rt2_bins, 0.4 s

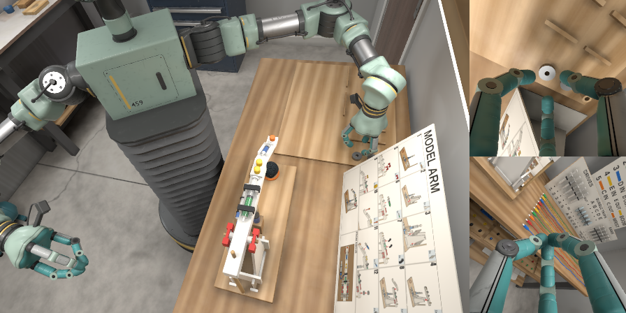R 535 -217 227, 55 76 -34, 82 -42 39, 0, tips 0 -8 146, 6 4 147, -7 4 147. L 383 568 70, 0 0 -100, -45 89 0, 37, tips 0 26 146, 23 -13 146, -23 -13 146. Base. Camera 806 132 799, -59 6 -81, 29 95 -13

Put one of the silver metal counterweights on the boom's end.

0 128 128 128 128 128 128 255 128 128 128 128 128 128 128 128 128 131 127 112 128 126 130 189 128 128 128 128 128 128 128 128 128 128 128 128
